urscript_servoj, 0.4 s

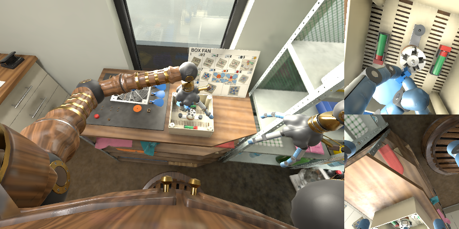R joints -69 -55 90 144 73 -109 -74, 366 -421 212, 9 15 -99, -25 96 12, 195, tips 0 -110 179, 109 0 179, 0 109 179, -109 0 179. L joints 27 60 -91 109 59 -93 139, 570 -42 103, 4 -8 -100, -50 -87 5, 106, tips 0 151 152, 14 0 181, 0 26 114, -16 0 181. Torso joints 412. Base. Head 6 60. Camera 101 3 820, 49 5 -87, 10 -100 0
servoj([-1.2128, -0.9630, 1.5760, 2.5128, 1.2772, -1.9047, -1.3002]) # right
rq_move(0) # right
set_thumb([0.000, -0.110, 0.179]) # right
set_index([0.109, 0.000, 0.179]) # right
set_middle([0.000, 0.109, 0.179]) # right
set_ring([-0.109, 0.000, 0.179]) # right
servoj([0.4778, 1.0402, -1.5821, 1.8950, 1.0329, -1.6305, 2.4289]) # left
rq_move(117) # left
set_thumb([0.000, 0.151, 0.152]) # left
set_index([0.014, 0.000, 0.181]) # left
set_middle([0.000, 0.026, 0.114]) # left
set_ring([-0.016, 0.000, 0.181]) # left
set_torso([0.412])
set_base([0.000, 0.000, 0.0000])
set_head([0.0979, 1.0501])

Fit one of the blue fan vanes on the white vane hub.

servoj([-1.2116, -0.9625, 1.5750, 2.5129, 1.2766, -1.9041, -1.3012]) # right
servoj([0.4843, 1.0257, -1.5995, 1.8910, 1.0062, -1.6118, 2.4299]) # left
set_index([0.009, 0.000, 0.178]) # left
set_ring([-0.011, 0.000, 0.179]) # left
set_base([0.000, 0.000, -0.0004])
set_head([0.0957, 1.0504])
